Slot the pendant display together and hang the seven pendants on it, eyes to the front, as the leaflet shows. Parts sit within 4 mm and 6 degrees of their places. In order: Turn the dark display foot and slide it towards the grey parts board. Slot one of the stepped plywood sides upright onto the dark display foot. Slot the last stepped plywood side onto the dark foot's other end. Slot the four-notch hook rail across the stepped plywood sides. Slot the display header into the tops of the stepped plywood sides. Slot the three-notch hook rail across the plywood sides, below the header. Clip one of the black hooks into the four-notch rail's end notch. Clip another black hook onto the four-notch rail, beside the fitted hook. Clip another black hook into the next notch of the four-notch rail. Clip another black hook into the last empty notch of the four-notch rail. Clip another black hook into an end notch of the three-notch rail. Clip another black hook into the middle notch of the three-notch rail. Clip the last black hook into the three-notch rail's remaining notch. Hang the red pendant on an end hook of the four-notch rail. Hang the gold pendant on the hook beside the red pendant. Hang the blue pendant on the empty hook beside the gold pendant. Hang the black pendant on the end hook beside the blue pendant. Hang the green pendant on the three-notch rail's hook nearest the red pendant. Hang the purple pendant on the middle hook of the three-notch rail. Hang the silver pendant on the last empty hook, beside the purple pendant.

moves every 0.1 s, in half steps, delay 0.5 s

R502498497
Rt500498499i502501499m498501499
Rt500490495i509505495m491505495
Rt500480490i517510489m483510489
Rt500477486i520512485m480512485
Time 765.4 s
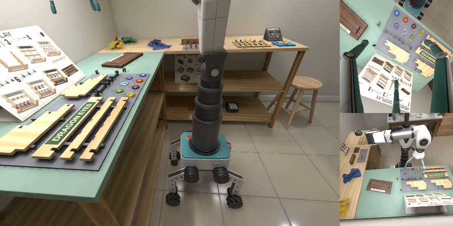C536 R415501431500600500495500400175t500404700i583548700m417548700e460444510

Rt500483489i515509488m485509488
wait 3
R501500498t500501500
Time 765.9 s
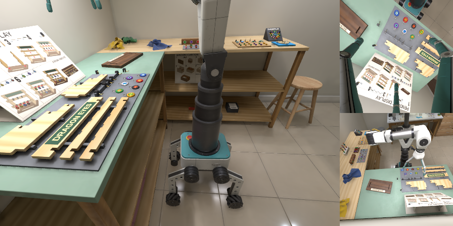C536 R415501431500600500495500400175t500383689i600558689m400558689e459444510

R495506504497500508500i499499501m501499501
R484516509493500514500t500511506i486492508m514492508
R470532519485500526500t500502501i498499501m502499501
R458550527478500536500t500508503i492495504m508495504
R440570539471502550500t500498498i504502497m496502497
R429586548464500560500
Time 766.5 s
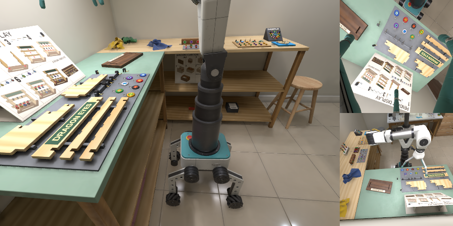C536 R415501431500600500495500400175t500376683i607562682m393562682e460445510

R421598555459498571500e569622654
R421604560457496574500
R430604564455494576500
R442602564457492574500
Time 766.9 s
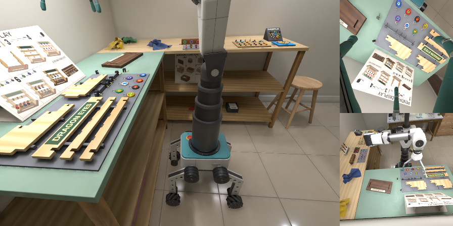C536 R409507434486599492495491401175t500384687i599557687m401557687e462451522

R461594568463488572500
R479586570469484566500
R491578574477480562500
R504574583486472553500
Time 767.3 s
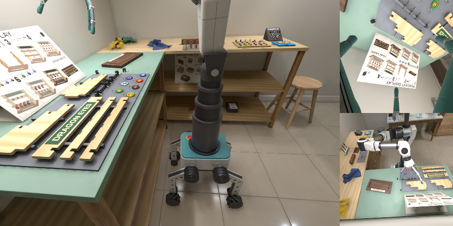C536 R393521442453584472502470405175t500381685i603559684m397559684e473471545

R516568591494464544500
R525564599499458538500
R541558617507448532500e603512534
R560554640519440525500e586478530
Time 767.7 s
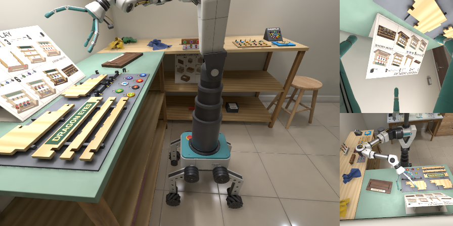C536 R384534451429554454521455413175t500381685i603559684m397559684e491496559

R575546653536436515500e571448527
R585540652549436502500
R583534641563442490500
R574530633571448481500
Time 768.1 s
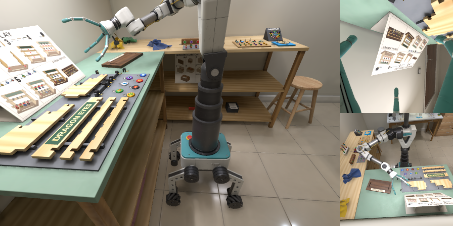C536 R385543464428534439547459422175t500381685i603559684m397559684e508505566

R565526624577456475500
R555524615581462473500
R549520606582466471500
R542518599585468471500
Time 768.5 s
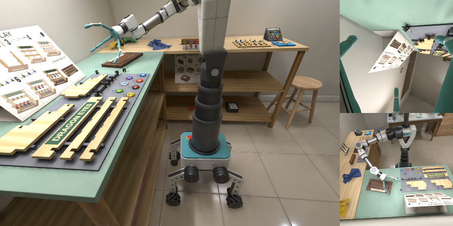C536 R397550486447541425573478436175t500381685i603559684m397559684e518497570

R536516590584470473500
R531514582580472475500e438462482
R528512570571476478500e445466482
R522508556561480481500e449470482
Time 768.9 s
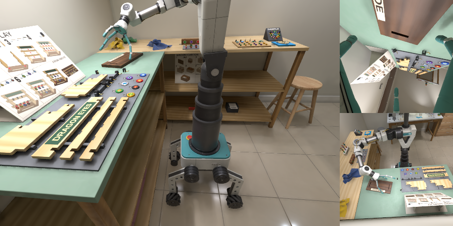C536 R409558506470573438586492449175t500381685i603559684m397559684e517491570

R517504543549484485500e460476485
R513502531537488489500
R508500517
R506500509512496496500
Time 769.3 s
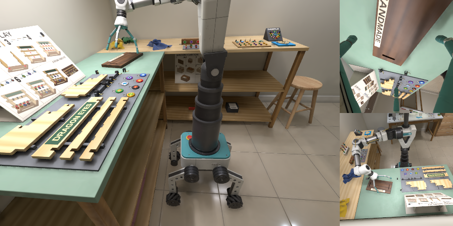C536 R416563523490595472592498461175t500381685i603559684m397559684e509486568

hold
R501496498
hold
hold
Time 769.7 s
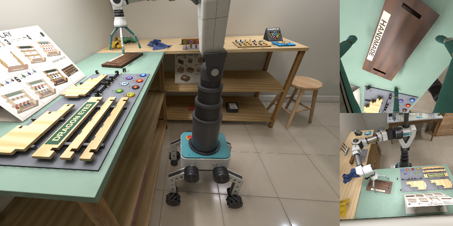C536 R419565532499600497595500468175t500381685i603559684m397559684e503483566

hold
hold
hold
hold
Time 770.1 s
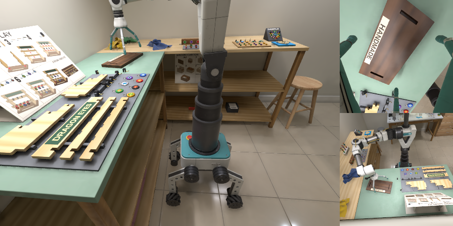C536 R420565533500600500595500470175t500381685i603559684m397559684e503482565

hold
R503496495
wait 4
R503510495
R505526493
R504546491
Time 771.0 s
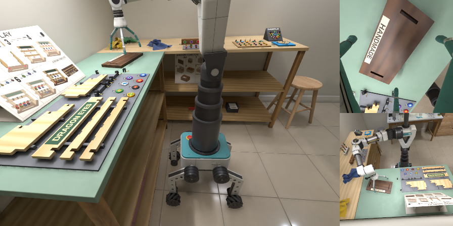C536 R420565533500600500595500470175t500381685i603559684m397559684e503482565

R504556491
R503556492
R502546494
R503538495
R502528497t500503501i498499501m502499501
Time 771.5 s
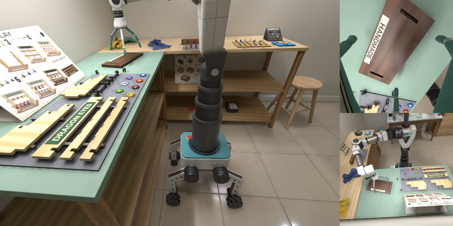C536 R420567532500600500595500470175t500381685i603559684m397559684e502483565

R504520498t500509506i493496506m507496506
Rt500512509i490494509m510494509
Rt500508506i492496506m508496506
Rt500505502i493496503m507496503
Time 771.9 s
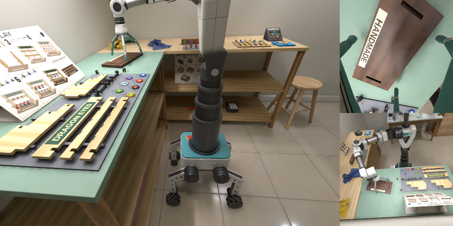C536 R420576532500600500595500470175t500381685i603559684m397559684e501486565

Rt500508502i491495503m509495503
Rt500509503i490494504m509494504
R502498497500492500500t500510504i492494504m508494504
R505496496500484500500t500510504i496494503m505494503
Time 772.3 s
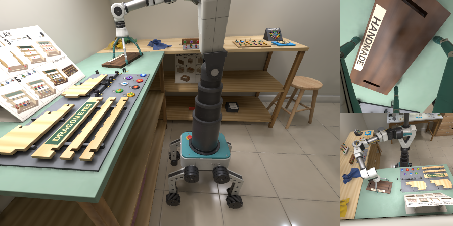C536 R420579532500600500595500470175t500390692i595555691m405555691e501486565

R508498496500472500500t500511504i498493502m502495502
R512498493500458500500t500510504i500491502m500496501
R514498493500444500500t500508503i498493502m502499501
R514498493500432500500t500507503i501493501m500502499
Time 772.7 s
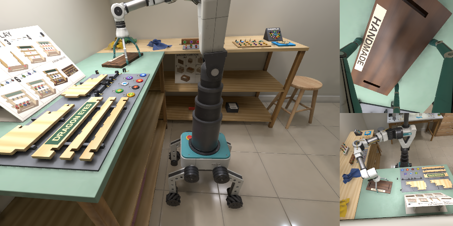C536 R420579531500600500595500470175t500392692i587553694m412553694e501486565

R514498493500426500500t500506503i502493501m498503499
R512498493500424500500i504492500m496502498e508498503
R513498492501422498500t500507503i505492500m496502498e502496501
R510498492501422498500t500510504i503491501m499500499
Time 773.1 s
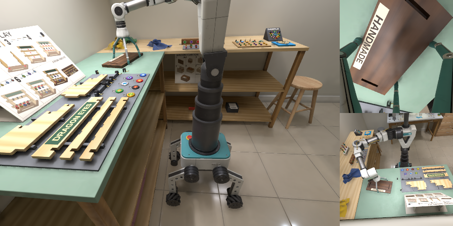C536 R421579531500600500598500482175t500391691i585557694m415548696e502487565

R508498491501422498500t500514505i497488503m505497502
R508498491501422498500t500515506i495487504m506496503
R508498488501422498500m505497502
R506498487501420498500
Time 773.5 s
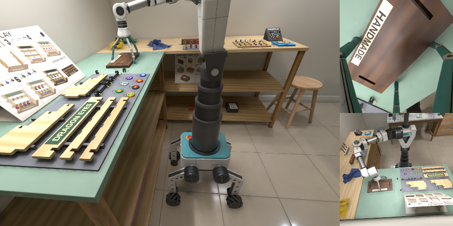C536 R423579531499600500598501517175t500387690i586560693m413550695e504487566

R503498488501420498500
R502498487501420498500
R503498485501422498500t500513506i497487504m499501500
R501498484503422499500i498488503m498502499e491496496
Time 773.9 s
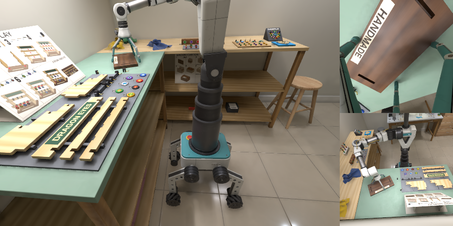C536 R424579530499600499585501553175t500386689i586560693m417548696e504487566

R501498484503422499500t500512505i499488503m497502499e489494495
R501498481503420499500i500489502
R499498480503422499500t500511505i501489502m497501499
R500498478502422501500t500512505i499488503m499500500
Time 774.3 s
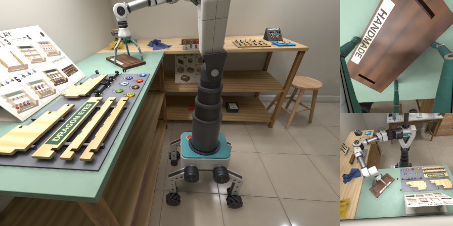C536 R424579528500600499558501581175t500387689i586561693m418547697e503487566

R499498477502422501500t500513506i496487504m503498501
R500498476502422501500t500514506
R498498474502422501500i495487504
R499498473502424501500t500513505i497487503
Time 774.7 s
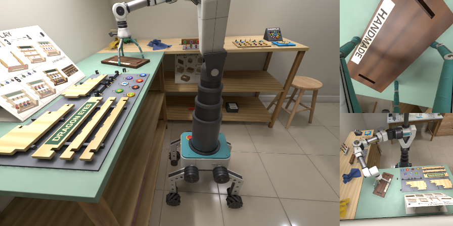C536 R424579526500600499524501597175t500387689i586561692m415549696e502486565

R501498474502430501500t500511505i500488503m497502499
R501498477502438501500t500510504i501489502m496503498
R501498481502452501500t500511505i500488503m498502499e491496496
R502498487502464501500
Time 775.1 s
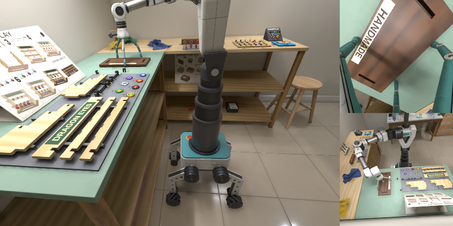C536 R424579523500600499486501599175t500387689i586561693m417547696e500487564

R501498491t500512505i498488503m502499501
Rm501499501
R502498497502490501500t500511505i499488503m499500500
hold
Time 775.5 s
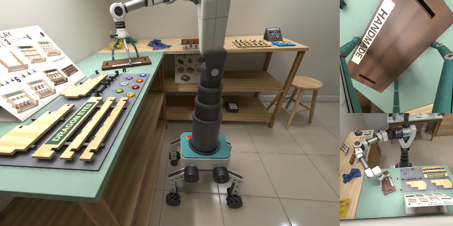C536 R423579519500600499454501589175t500387689i587561692m415550695e498487563

Rt500513506i496487504m502499501
hold
Rt500512505i496488504
Rt500508503i500490502m496502498
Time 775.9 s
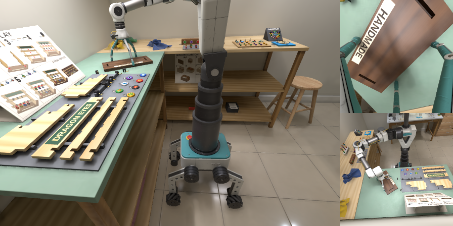C536 R423579518501600499445501584175t500387690i587561692m416549696e497486563

Rt500502500i508494498m489506494
Rt500497498i512497495m485509491
Rt500497497i511500494m488507492
Ri510498495m494504496
Ri507496497
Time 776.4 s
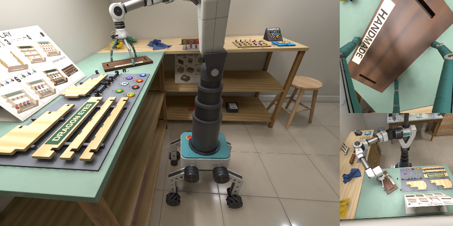C536 R423579518501600499444501583175t500388690i587561692m417548697e497486563

Rm499500500
R502494497t500500501
R502480497i500498500m501499501
R502460497t500505502i492496504m507496503
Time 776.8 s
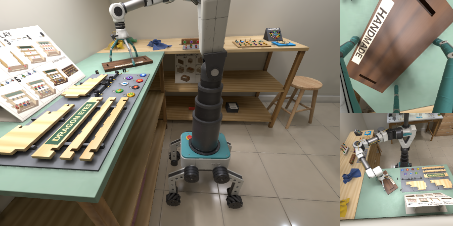C536 R423579518501600499443501582175t500384687i598561687m401557687e497486563

R501438498t500501500i497500502m500500499
R501424498m498501499
R501426498
R502438497
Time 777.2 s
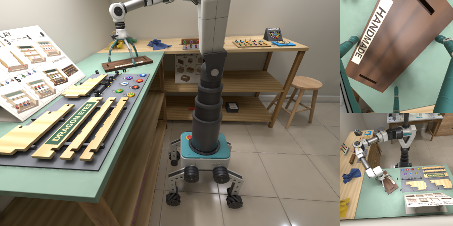C536 R423579518500600500443501582175t500384687i603558685m400558687e497486563

R501460498
hold
R501490498
hold
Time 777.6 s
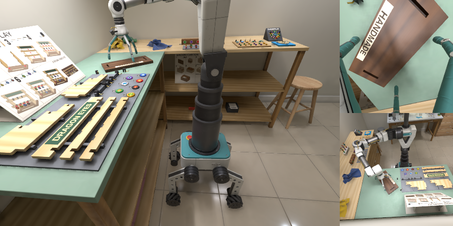C536 R423570518500600500443500582175t500385687i600558687m401557687e499484564

hold
hold
hold
hold
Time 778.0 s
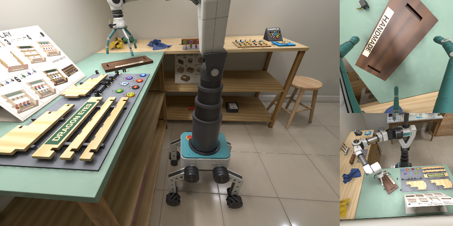C536 R423565518500600500443500582175t500385687i600558687m400557687e499482564

hold
R501498491502508501500t500505504i495497504m505497504
R498496484501516503500t500511508i490494508m510495508
R495496472501528503500t500512508i490494508m510494508
R490496462502540504500t500512507i491494507m510494507e478494490
R486496449501556506500t500511505i491495506m510494506e470490484
R482494437503568507500t500510503i491495504m509495504
R481492429502578508500t500509501i491495502m508496502
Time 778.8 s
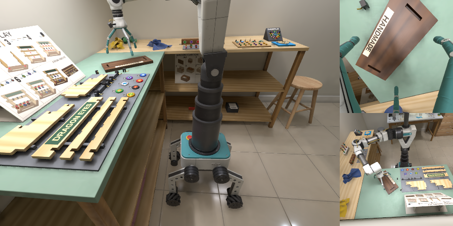C536 R423564518500600500444500583175t500388690i597556689m403556689e499482564

R480492423502584508500t500512500i490494500m510495500
R478492419500588507500t500512500i490494500m510494500
R476492418500590507500t500505500i491495500m508495500e444488464
R478492419499590509500t500503500i496498500e442486458
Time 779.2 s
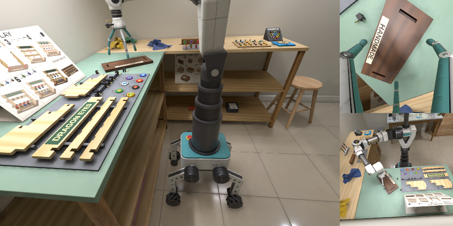C536 R421564512498600501464499593175t500405699i584549699m417548699e494481561

R478492419499590509500t500503501i497499501m502499501
R477492417499590509500t500509501i492495502m508495502
R477494417497590508500t500501500i498499500m501499500
R477494417497590508500t500503500i494496500m506497500
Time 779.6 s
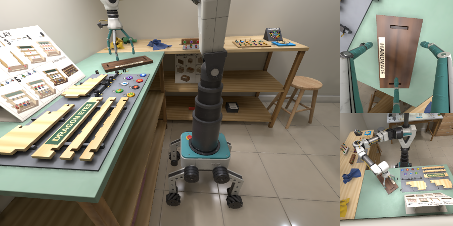C536 R417563501495600503508497600149t500420700i571541700m429541700e486479556

R479492418497590508500t500496499i504502498m496502498e442488443
R479490418497590508500i504502499
R479490418495590507500
R479492418495590507500i502501500
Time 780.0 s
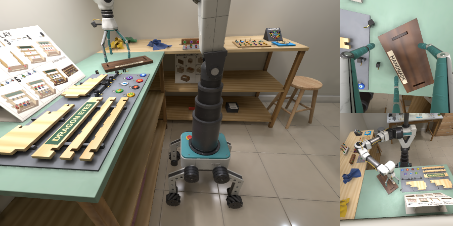C536 R413562489493600506553499585135t500426700i564537701m436537701e476477549

R478490419494590505500
R479490418495590504500
R479490418495590504500
R479490418495590504500
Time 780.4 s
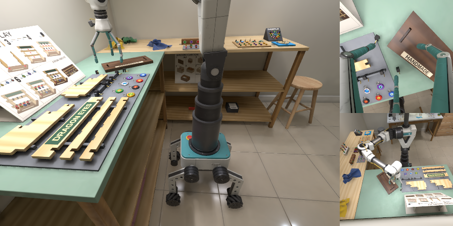C536 R410562476492599508586503551141t500423699i566538699m433538699e467475539

R479490418494590505500e462494435
R480490419492588504500
R479490420493588503500
R479490420493590503500
